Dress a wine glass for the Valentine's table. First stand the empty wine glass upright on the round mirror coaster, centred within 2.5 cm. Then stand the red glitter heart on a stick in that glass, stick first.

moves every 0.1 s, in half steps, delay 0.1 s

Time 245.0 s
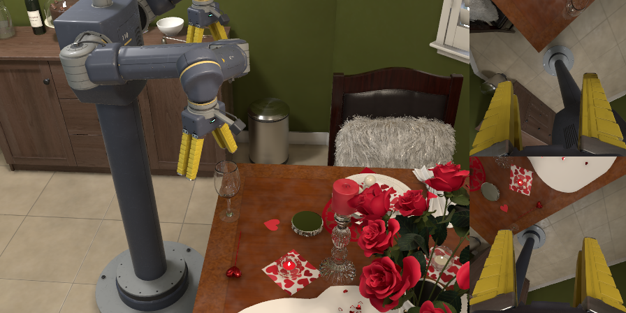C536 R475685496500600500433500426110e489656576 L470676629500600500433500425110e505620708

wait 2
R499500499
R497498497499500501500
R495498494497500503500
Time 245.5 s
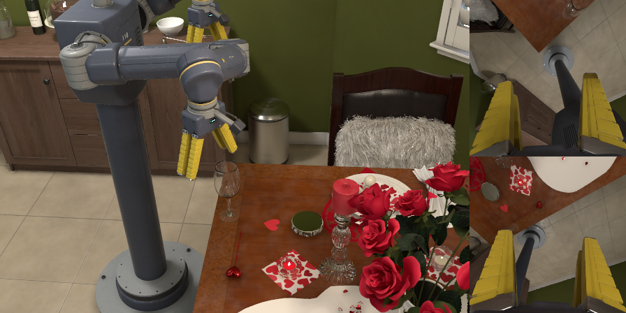C536 R475685496500600500433500426110e489656575 L470676629500600500433500425110e505620708

R492498491494502503500
R489498488493502504500
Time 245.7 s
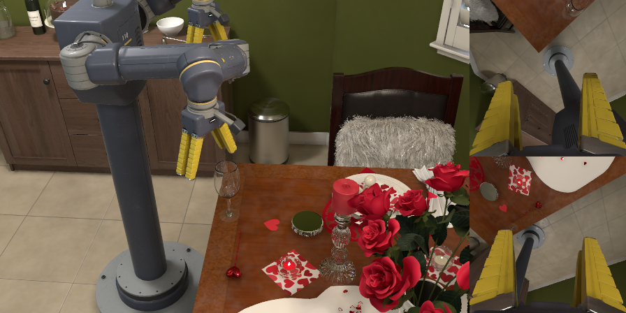C536 R474685495499600499433499426110e489657575 L470676629500600500433500425110e505620708

R488496487491502505500
R489492485490500507500
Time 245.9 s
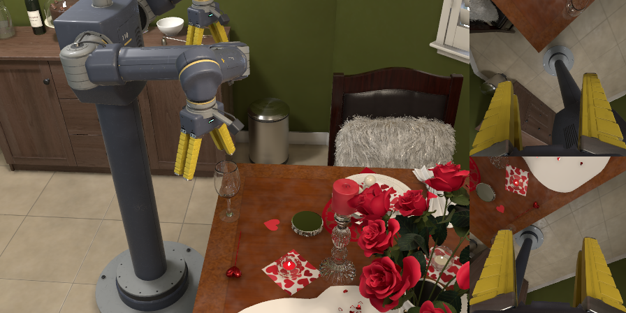C536 R473685494497600496433495426110e489659574 L470676629500600500433500425110e505620708

R487492482490500507500
R484490482487502507500
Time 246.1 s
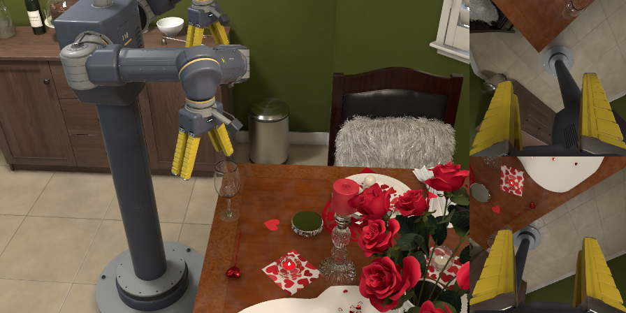C536 R472684493496600493433492427110e489660574 L470676629500600500433500425110e505620708

R482490481486502508500
R481488479483500511500
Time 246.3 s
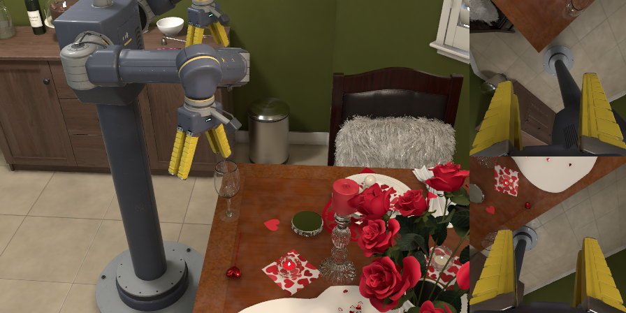C536 R470683491493599489432487427110e489662573 L470676629500600500433500425110e505620708

R481484477483500511500
R480482478481502512500
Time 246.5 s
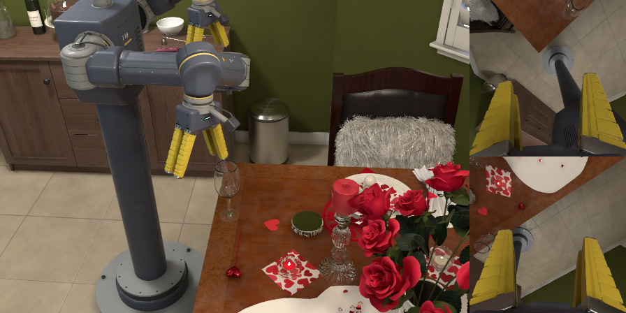C536 R468682489490598483433480428110e489666573 L470676629500600500433500425110e505620708

R482478478480502513500
R482478478478500515500e497540494
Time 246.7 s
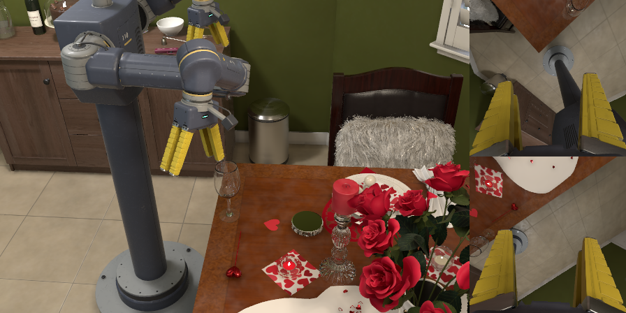C536 R466680486486596476433473430110e488669571 L470676629500600500433500425110e505620708

R482474478475498515500e495540494
R484470480474498516500
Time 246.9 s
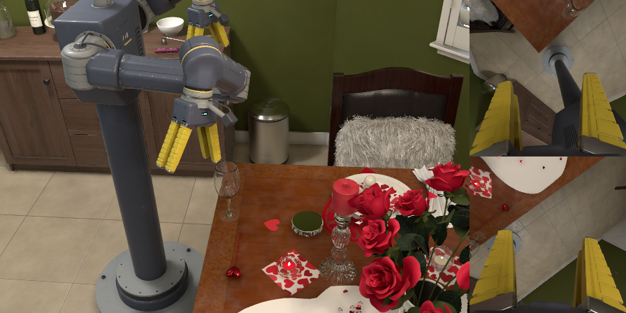C536 R464677484480593469435464433110e488673571 L470676629500600500433500425110e505620708

R488466481472498517500
R492464483471498519500
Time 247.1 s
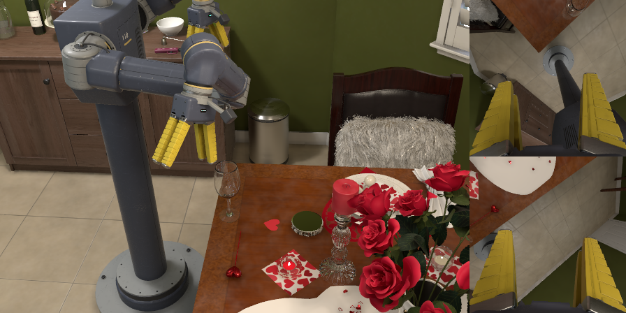C536 R463674482476589461438455436110e487678570 L470676629500600500433500425110e505620708

R496462487469496520500
R500460492469494520500
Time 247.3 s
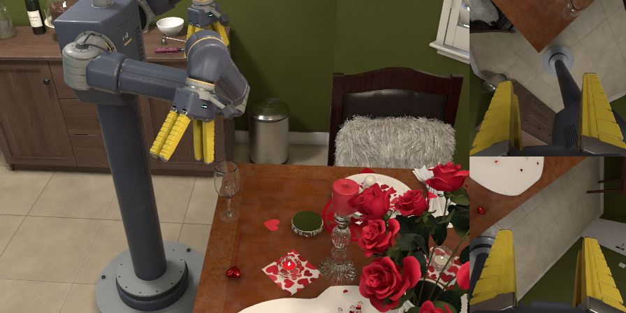C536 R462670480470582452442444441110e486683569 L470676629500600500433500425110e505620708

R506458495468494521500
R511456498467494523500
